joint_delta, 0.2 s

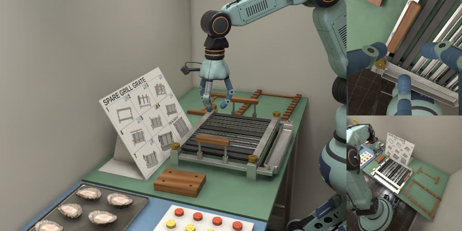R joints -24 11 88 -4 69 131, 445 190 237, 3 2 -100, -29 -96 -3, 45, tips 0 -31 147, 26 15 147, -26 15 146. Torso joints 230. Base. Camera 380 1325 664, 16 -91 -38, -99 -15 -4

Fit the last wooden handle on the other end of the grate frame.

done
